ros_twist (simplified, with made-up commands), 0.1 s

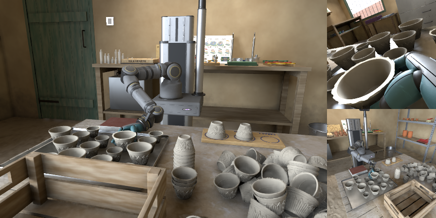R 612 -82 33, 91 11 -41, 12 -99 0, 70, tips 13 -5 105, 17 84 106, 4 72 105. Base. Camera 1384 247 379, -95 -21 -25, -22 98 0

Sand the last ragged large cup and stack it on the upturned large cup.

twist: {linear: {x: 0.000, y: 0.000, z: 0.000}, angular: {x: 0.00, y: 0.00, z: 0.00}}
gripper: {position: 0.068}
thumb: {thumb_x: 0.000, thumb_y: 0.000, thumb_z: 0.000}
index: {index_x: 0.000, index_y: 0.000, index_z: 0.000}
middle: {middle_x: 0.008, middle_y: -0.015, middle_z: 0.001}
cmd_vel: {linear: {x: 0.000, y: 0.000}, angular: {z: 0.00}}
